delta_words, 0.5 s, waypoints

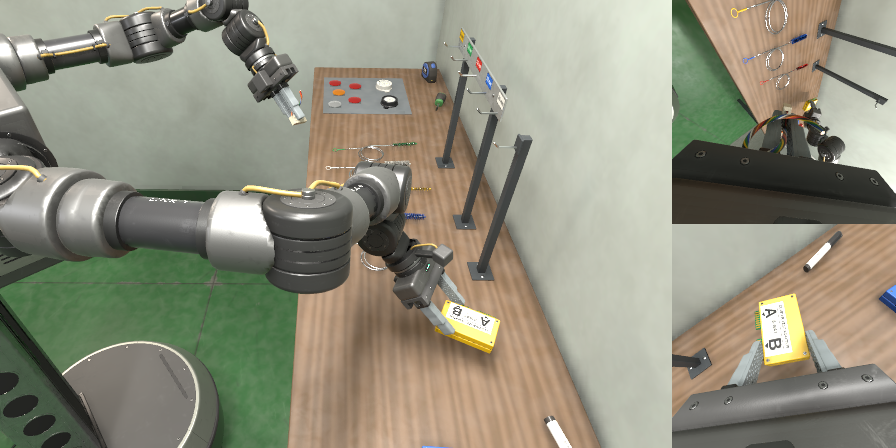R 217 650 484, 64 70 -31, -44 1 -90, 59. L -81 489 894, 55 67 -50, 64 -72 -27, 9. Camera 1534, 1 67 74, 100 -2 0

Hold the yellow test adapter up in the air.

R left 98 up 48 away 110 tipaway 16 ccw 27 tipleft 10 close 10 L right 0 close 9
